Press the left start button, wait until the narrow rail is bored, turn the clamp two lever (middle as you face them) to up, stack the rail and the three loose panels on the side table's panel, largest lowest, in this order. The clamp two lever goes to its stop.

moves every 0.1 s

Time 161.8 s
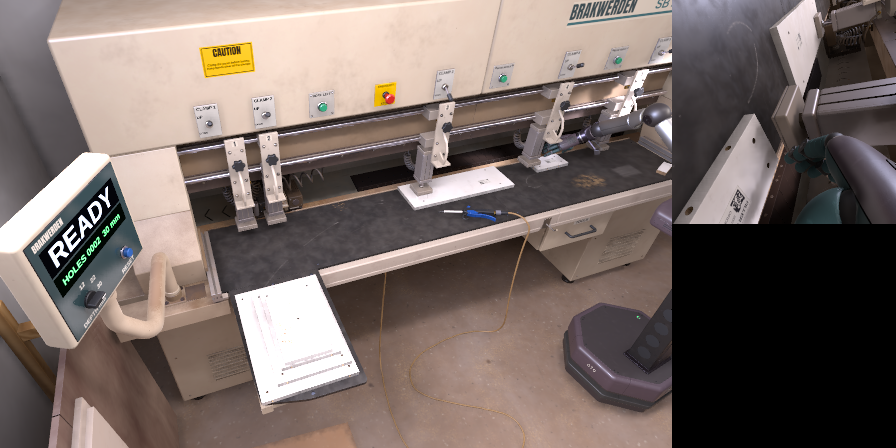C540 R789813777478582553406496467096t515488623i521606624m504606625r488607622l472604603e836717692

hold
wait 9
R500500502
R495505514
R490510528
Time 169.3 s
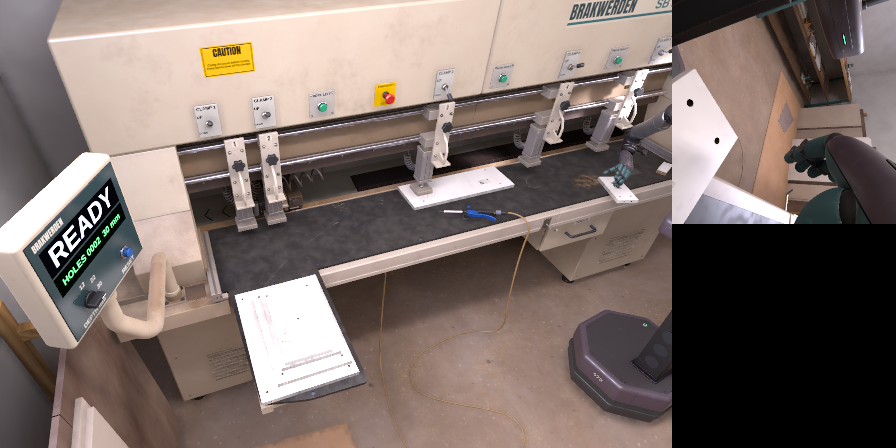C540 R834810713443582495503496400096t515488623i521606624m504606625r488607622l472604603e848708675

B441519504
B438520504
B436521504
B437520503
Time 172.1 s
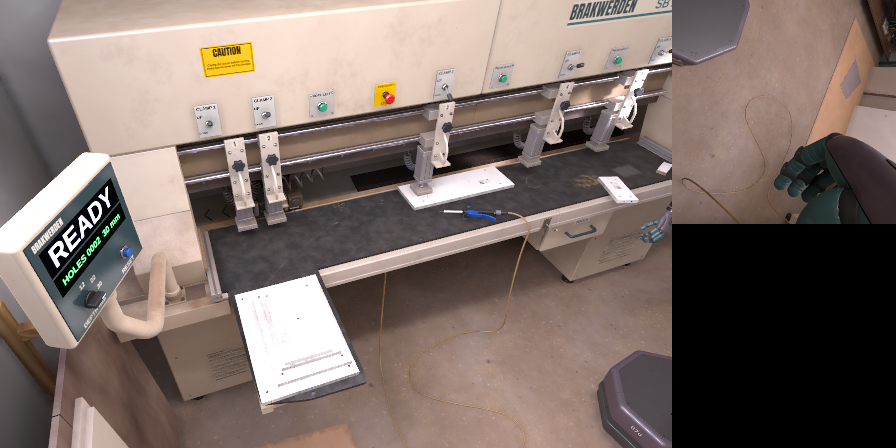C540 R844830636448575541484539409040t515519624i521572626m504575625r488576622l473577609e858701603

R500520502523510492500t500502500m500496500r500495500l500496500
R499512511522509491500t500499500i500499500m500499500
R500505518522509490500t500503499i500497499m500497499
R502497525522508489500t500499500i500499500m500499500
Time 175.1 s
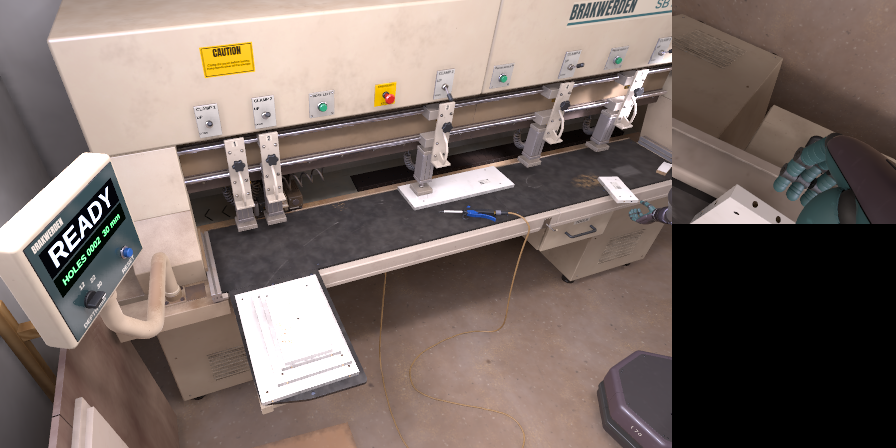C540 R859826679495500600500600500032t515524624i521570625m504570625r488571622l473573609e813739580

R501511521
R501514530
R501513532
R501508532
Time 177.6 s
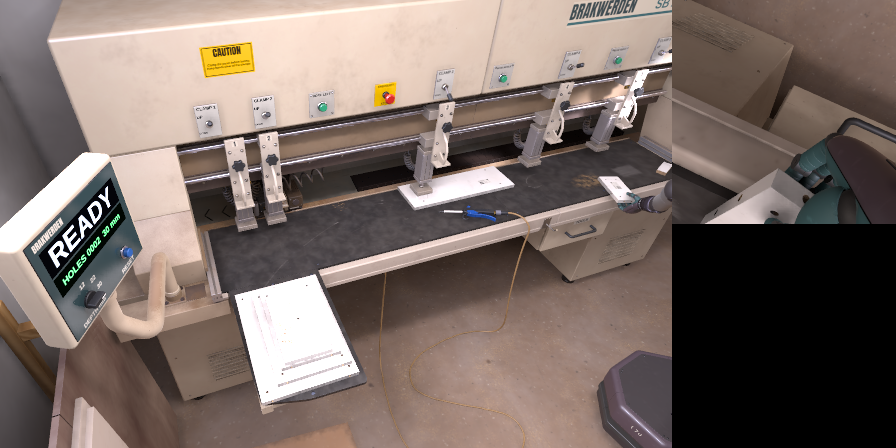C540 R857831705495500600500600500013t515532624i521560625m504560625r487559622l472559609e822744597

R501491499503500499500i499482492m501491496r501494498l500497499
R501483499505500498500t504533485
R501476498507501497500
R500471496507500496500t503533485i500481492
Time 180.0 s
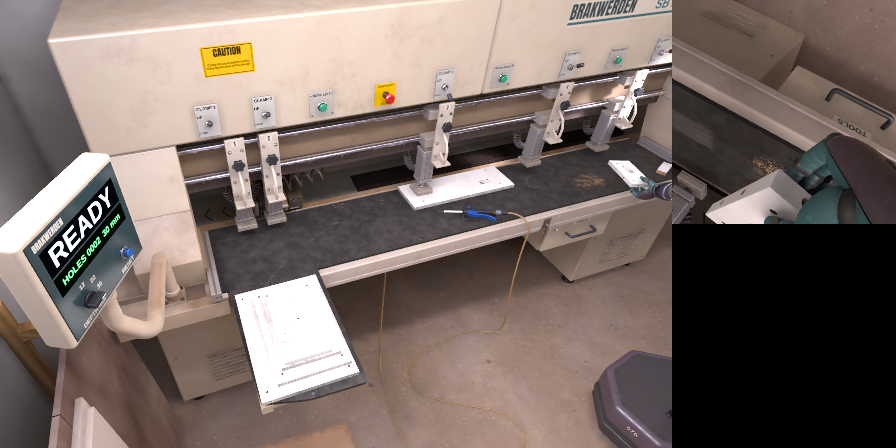C540 R848795687492492599505600509012t516533624i520560625m504560625r488558622l472556608e812718573

B518525515
B520529517
Rt500532485 B522532519
B524536521
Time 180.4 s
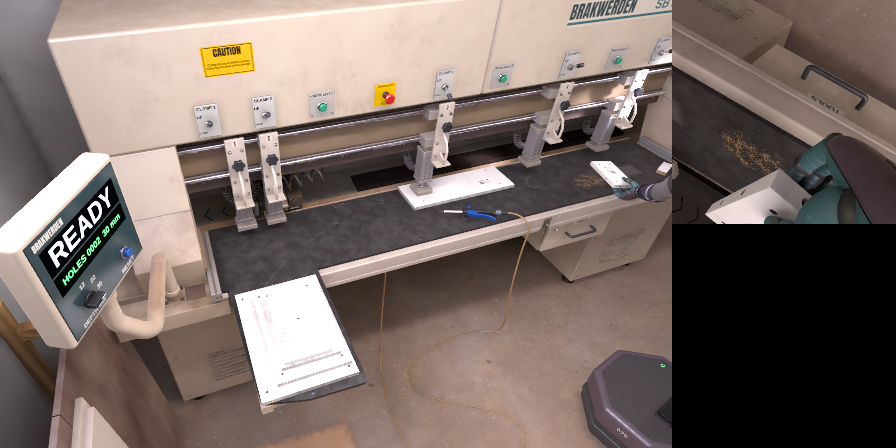C540 R826796685487492599504600509012t516533624i520560625m504560625r488558622l472556608e795718570

B526539523
B528542525
B530545527
B532548528
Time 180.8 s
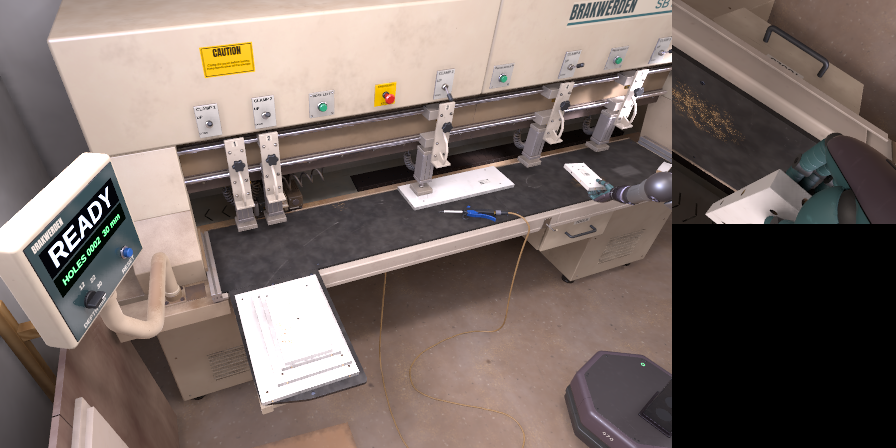C540 R794796680480492598504600509012t516533624i520560625m504560625r488558622l472556608e772718563

B534551530
B535553531
Rt499532484 B536555532
B537557533
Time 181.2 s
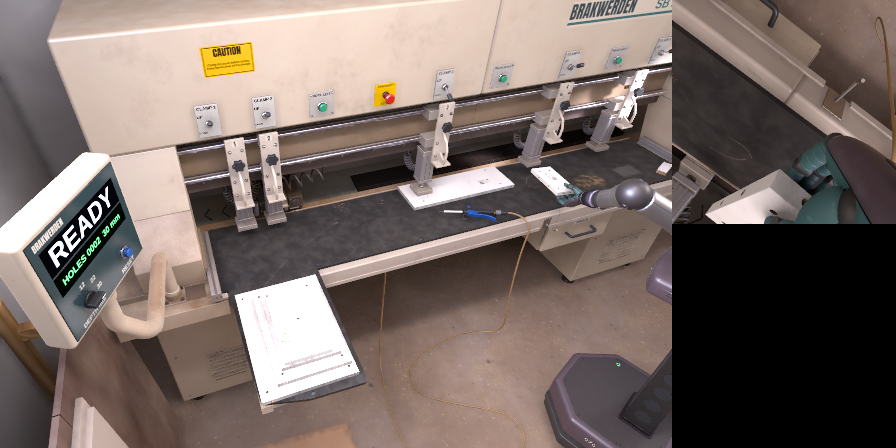C540 R759796672472492596503600509012t515533624i520560625m504560625r488558622l472556608e743718551

B539559535
B540560536
B541562536
B541563537
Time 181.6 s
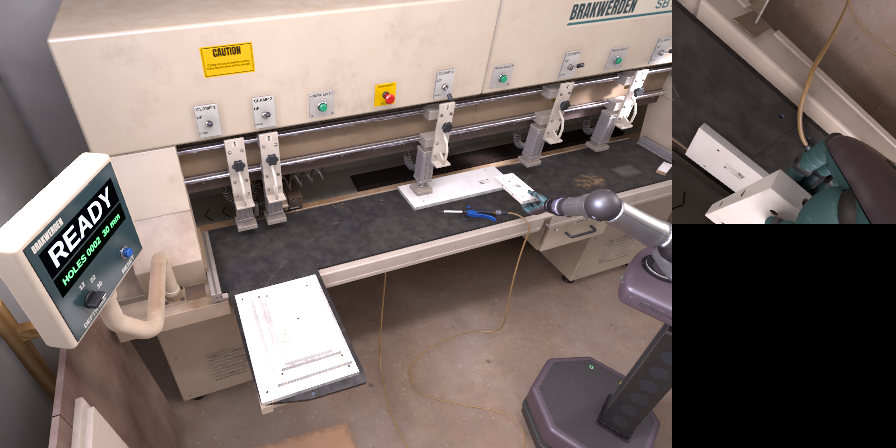C540 R710796655461492592502600510012t515533624i520560625m504560625r488558622l472556609e711718536

B541564537
B541564538
B542564537
B542563537
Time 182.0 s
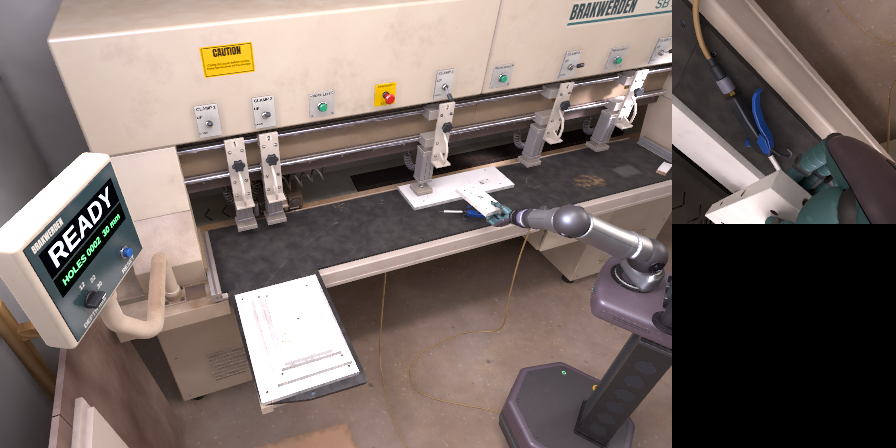C540 R665795633451492587501600510012t515533624i520560625m504560625r488558622l472556609e680718515

B542563537
B541563537
B541563537
B540561536
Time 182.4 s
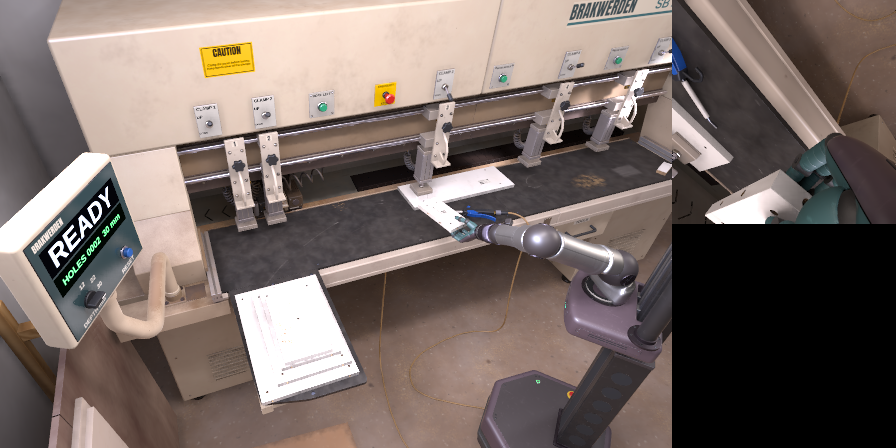C540 R628796611443492582500600510012t515533624i520560625m504560625r488558622l472556609e651718492

B539559535
B538558534
B537557533
B536554532
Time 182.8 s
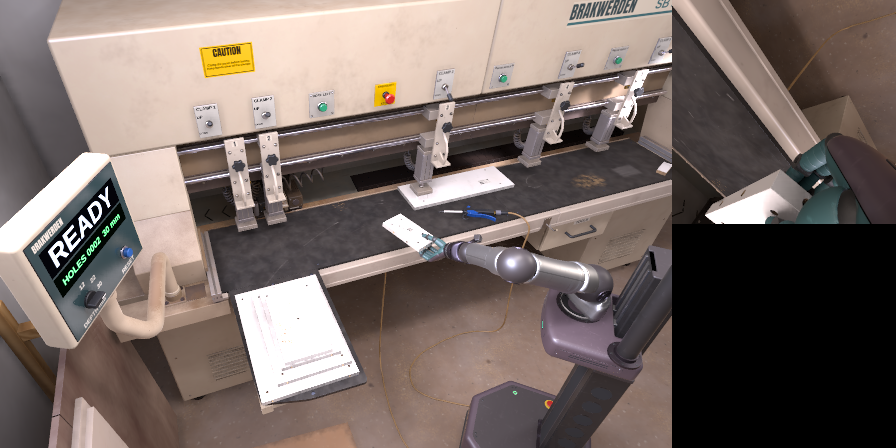C540 R587795580434492575499600510012t515533624i520560625m504560625r488558622l472556609e626718467

B535552531
B533549529
Rt499532485m500493497r500495498 B531547527
B529544526
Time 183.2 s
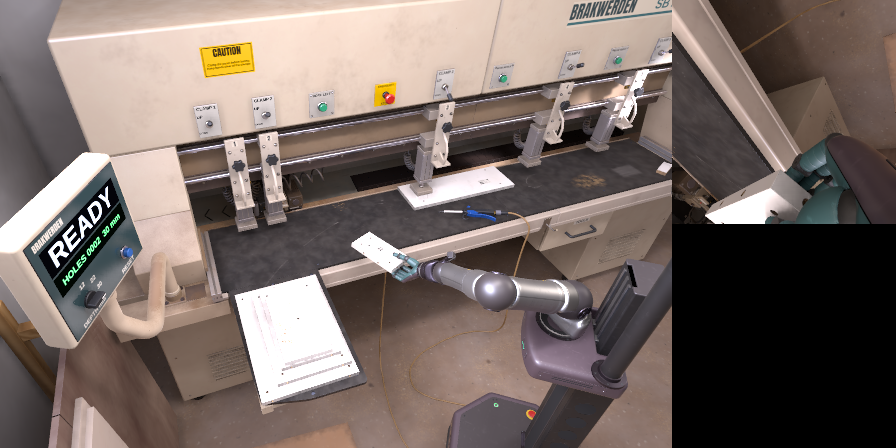C540 R561796556428492569498600510012t515533624i520560625m504560625r488558622l472556609e608718444

B527541524
B525537522
B523534520
B521530518
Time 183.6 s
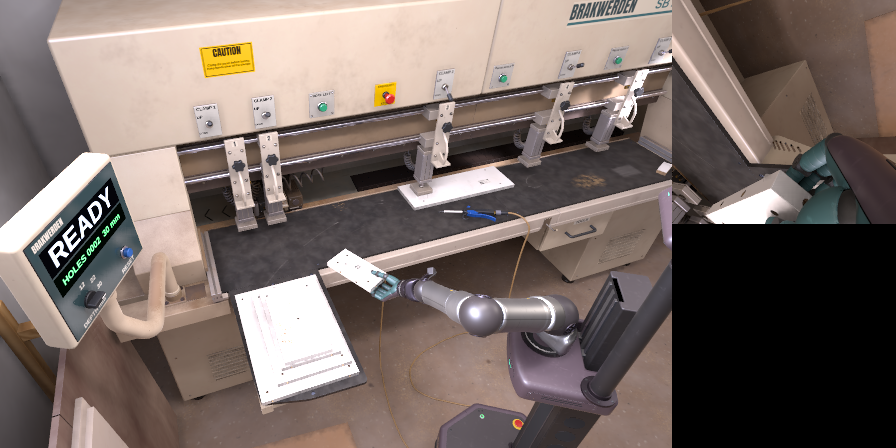C540 R541795533424492564497600509012t514533624i519560625m503560625r487558622l472556609e595718426

B519527516
B516523514
B513519512
Rm501493498l499499500 B511515509
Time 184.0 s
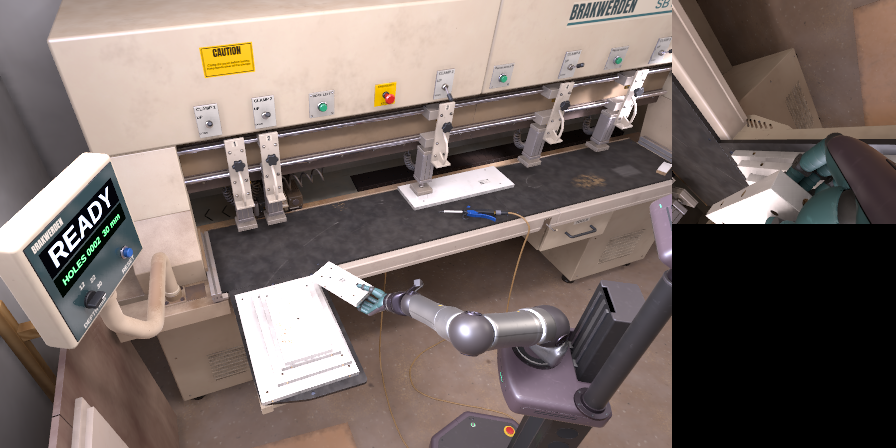C540 R526796516421492560497600509012t514533624i519560625m503560625r487558622l472556609e587718413

B508512507
B505508505
B502504502
hold
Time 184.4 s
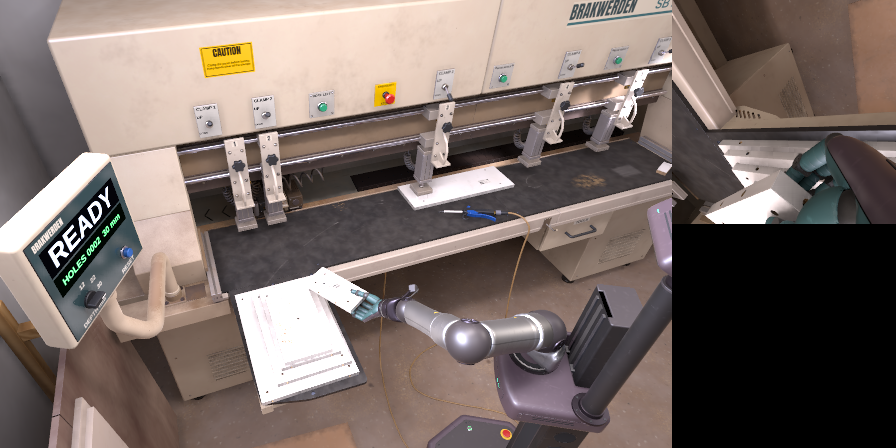C540 R522795510420492559496600509012t514533624i519560625m504560625r487558622l471556609e585718409

hold
hold
hold
R492500482501505500500
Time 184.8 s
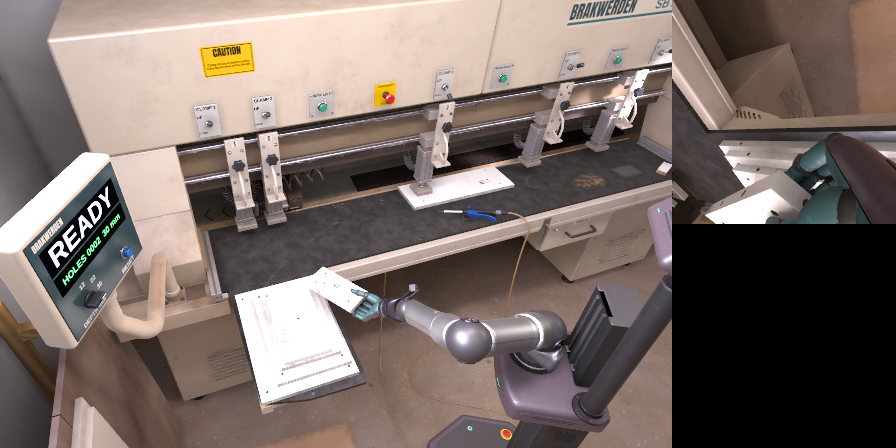C540 R523795511420492559496600509012t514533624i519560625m504560625r487558622l471556609e585718409

R484500464501511500500
R476501448501515500500
R473501441501517500500
R473501440501517500500
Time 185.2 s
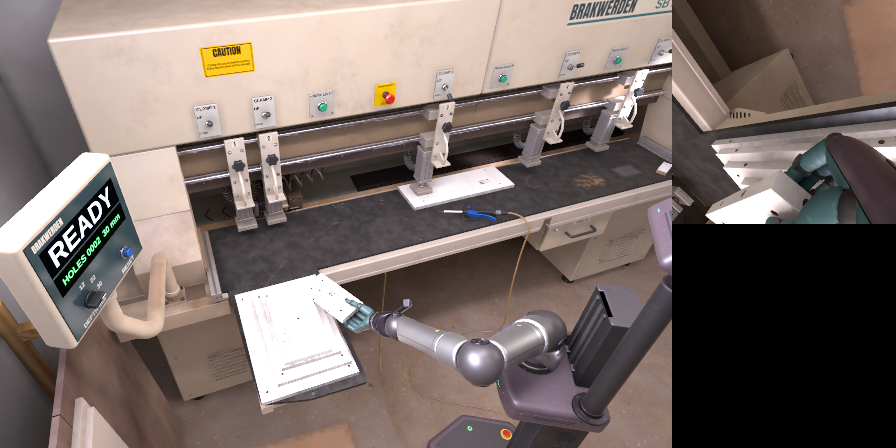C540 R517796498428492569499599511012t514533624i519560625m504560625r487558622l471556609e591723396

R473502439501517499500
R473502440501517499500
R473501440501518499500
R473501441501518500500e502532485
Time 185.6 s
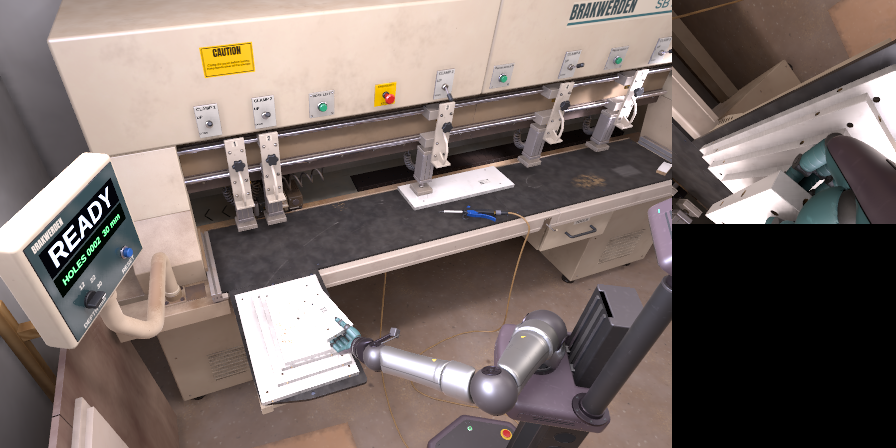C540 R509797479442492581502599512012t514533624i519560625m504560625r487558622l471556609e597732385

R473501441502518500500e496534491
R473502441502517499500t498532486i501481493l501499500e490534498
R475501444502516499500e484532505
R482501460501512499500e486525507
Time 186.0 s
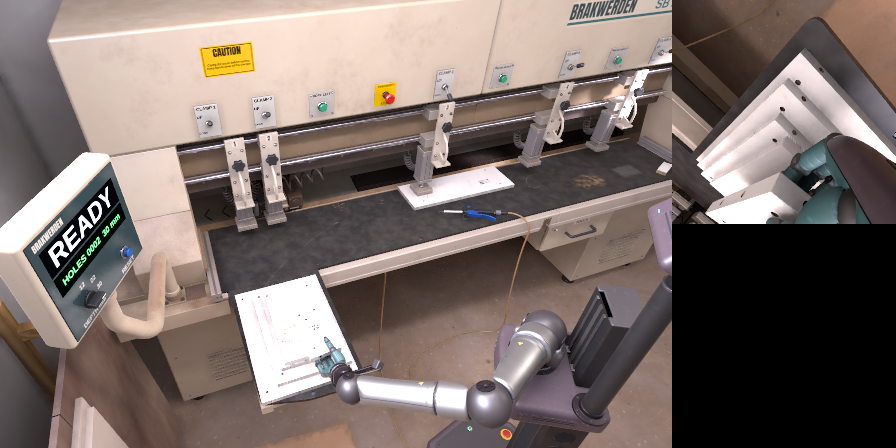C540 R501798460459491591506599512013t513532624i522559625m504560625r487558622l471556609e595741384

Rt500533485i498485494
R498499493i498487495
hold
Rt502533485i499485494l501498499
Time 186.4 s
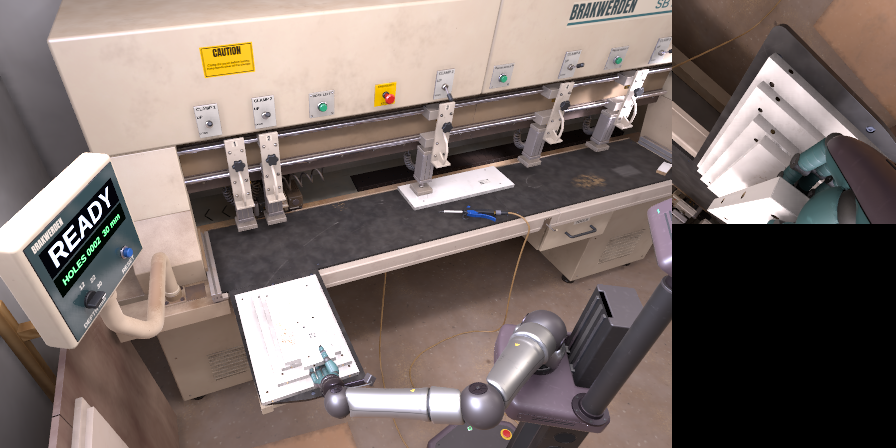C540 R498798454464491593507599512013t512532624i522559625m504560625r487559622l471556609e592745385

hold
R500500501
R498508502501499503500
R495517504501498505500
R493525505501497507500
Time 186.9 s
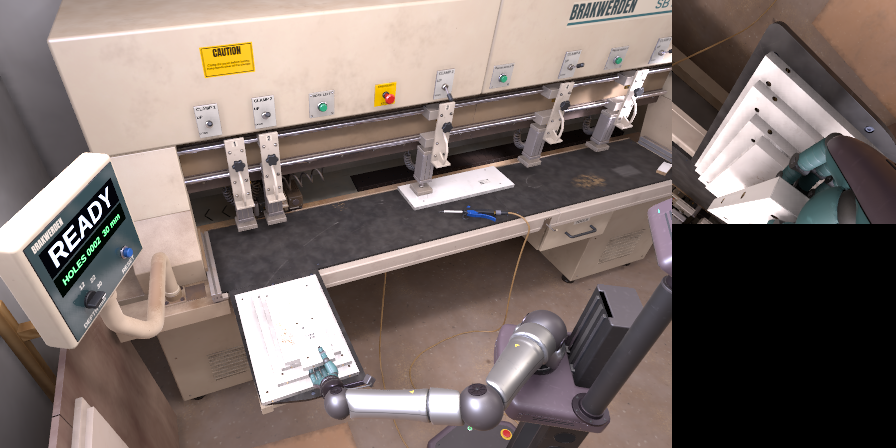C540 R498800454464490593505599512013t513532624i523559625m504559625r487559622l472556609e592747385

R493527506501496507500t503534485i498486495l502498500
R495524504498497505500
R498521503495498503500
R499517502493499502500t503533485i498485494
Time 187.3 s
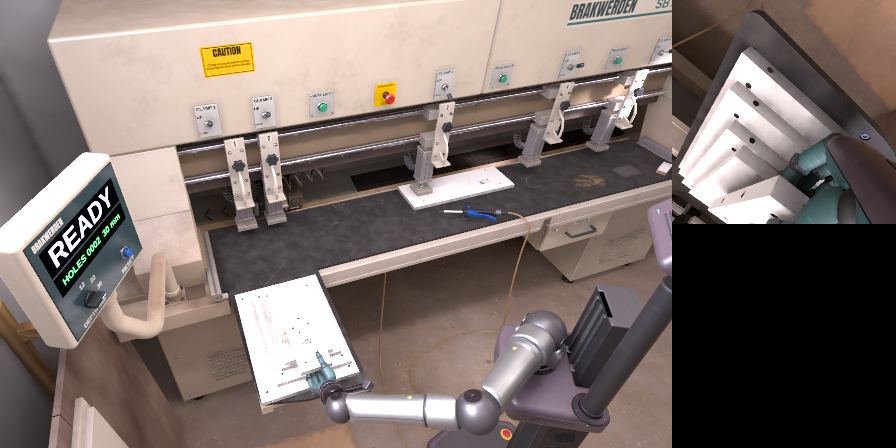C540 R495807455462489592499599512013t513532624i523560626m504560625r487558622l473556609e591752385

R501515502492499501500
R501509501
R501505501496499500500
hold
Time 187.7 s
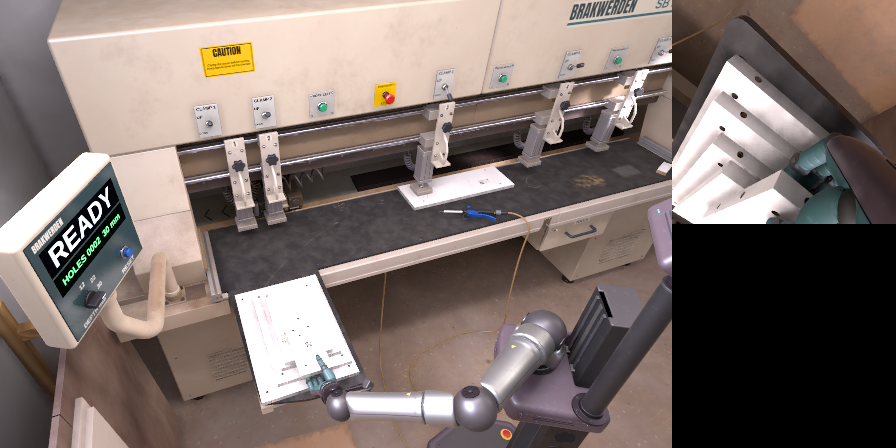C540 R495813456461495592499600504012t514533624i523560626m504560626r487559622l473557609e590751386

hold
hold
Rt502525491i498488496m500494498r501495498l500497499
Rt501509498i499496499m500498499r500498499l500499500
Rt500499500i500501500m500501500r500501500l500501500
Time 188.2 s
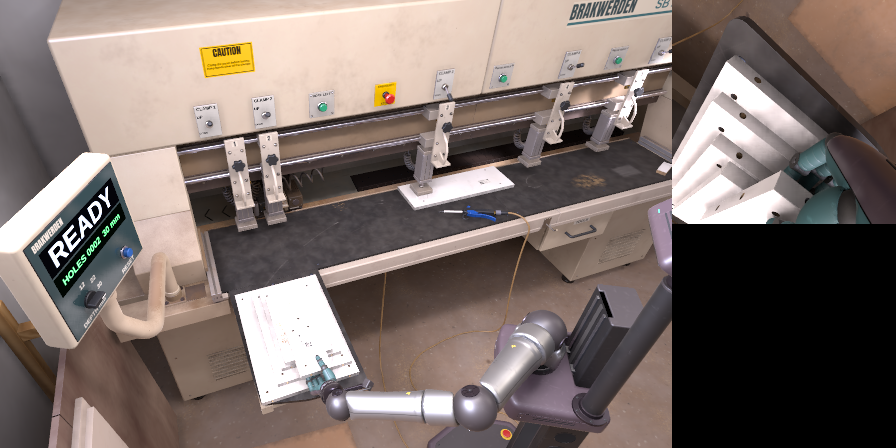C540 R495813456461496592499600504013t513532624i522560626m503560626r487559622l472557610e590750387

Rt500497500i501503500m500503500r500503500l500503500
Rt500496500i501505500m500505500r500505500l501503500
Rt501491500i500511500m500510500r500508500l501516499
Rt502493500i499508500r500510500l499514499
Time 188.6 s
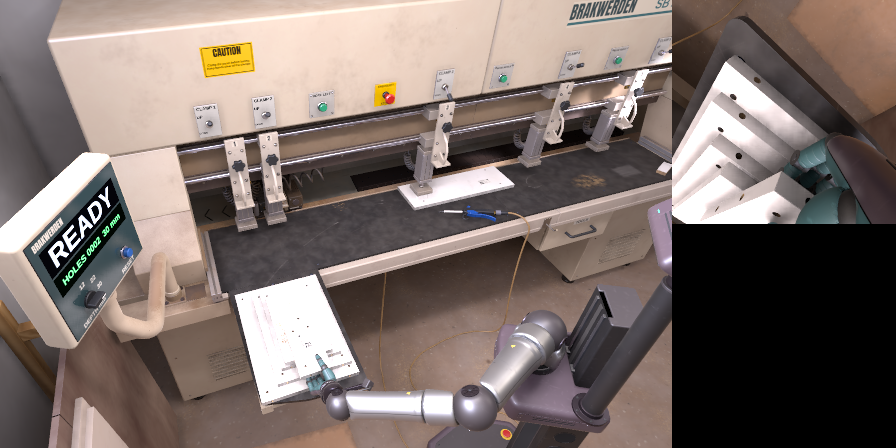C540 R495813456460496592499600503024t513527624i523566626m503566626r487564622l473564610e590750387

Rt501496500i498505500m501505500r500507499l500510499
Rt501500500m501504500
Ri499500500
R502500499m500504500l500499500
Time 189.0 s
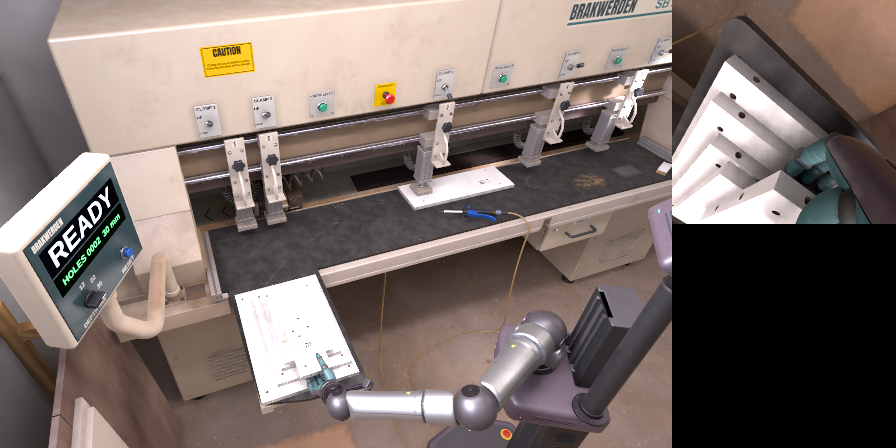C540 R495813456460497592498600503032t515523624i521571626m504568625r487571621l473574609e590750387

R507499486499502499500m500505501
R512498471498503499500
R515497459497504499500m500504501e514499486
R514494457495503498500m500499500
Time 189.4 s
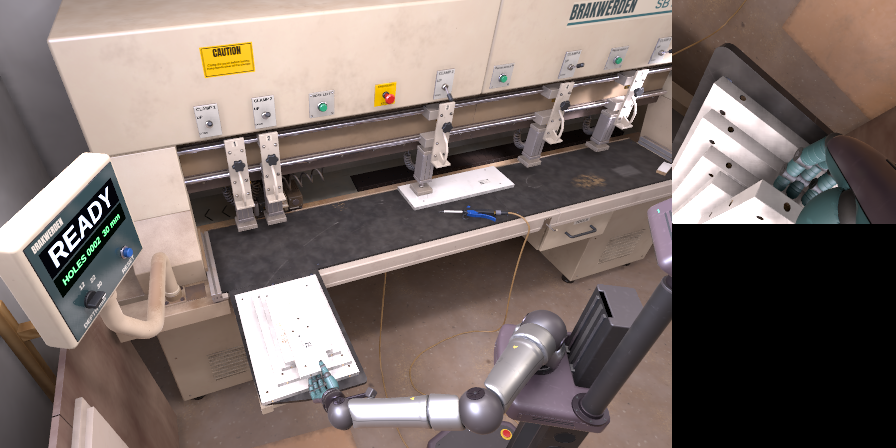C540 R498812449463498593500600501034t515523624i521571626m504572626r487571621l473573609e593749384

R507489469490502496500
R498483484484500494500
R491479496479499493500
R488479504477499492500
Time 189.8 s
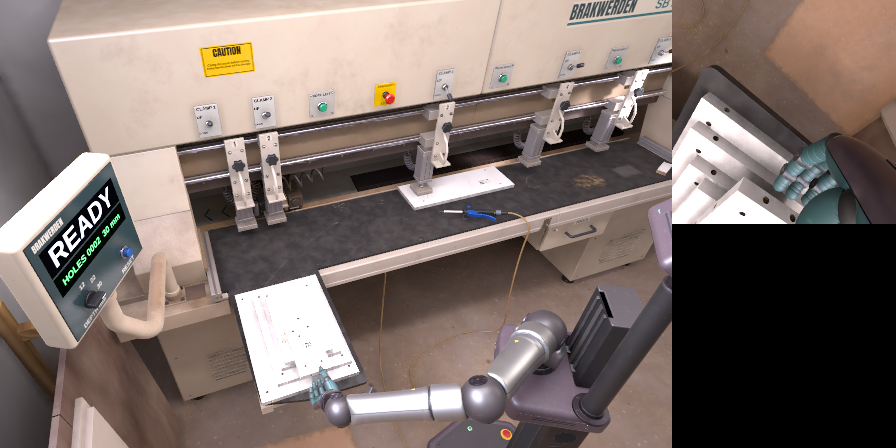C540 R498809441464514592505599488033t515523624i521571626m504571625r487571621l473573609e592740386

R487483513477499492500
R487488524478499492500
R488493532478499492500
R488495536479500493500
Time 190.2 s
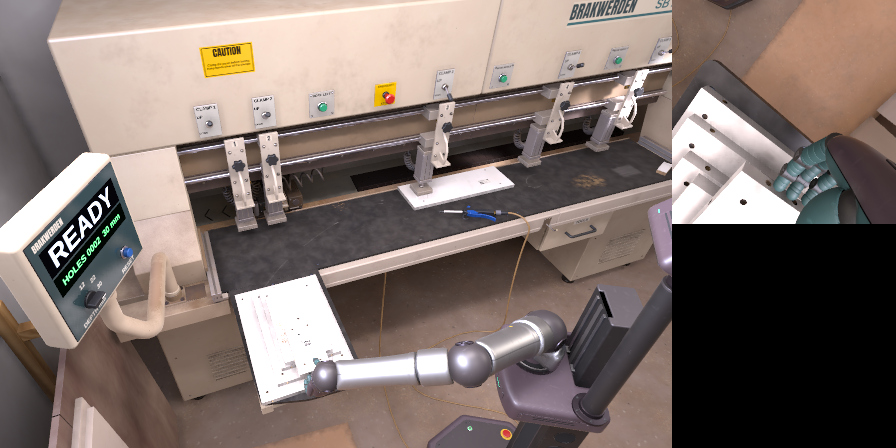C540 R494806446466539585515592464033t515523624i521571626m504571625r487571621l473573609e585727401

R488496539482500494500
R487496541486500495500
R487497542490500497500m500499500e480504542
R486498543493500498500e483509537
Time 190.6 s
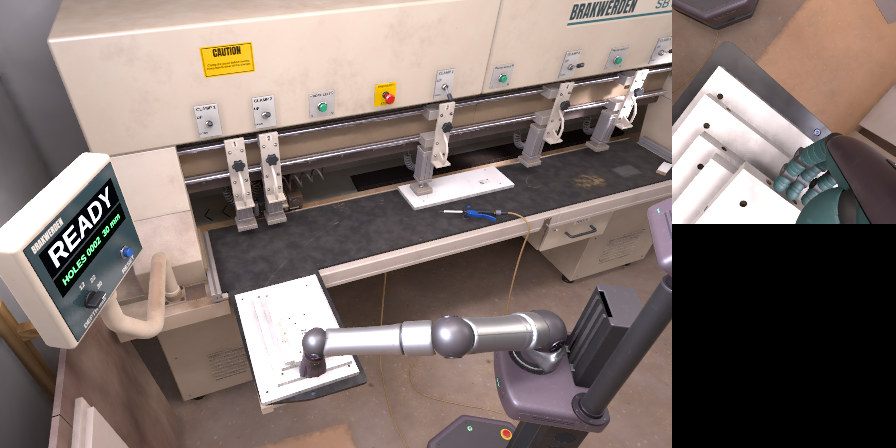C540 R489806459469556577521583448033t515523624i521571626m504571626r487571621l473573609e578724416

R487499542m499499500
R488499540
R491499533499500500500
R494498523
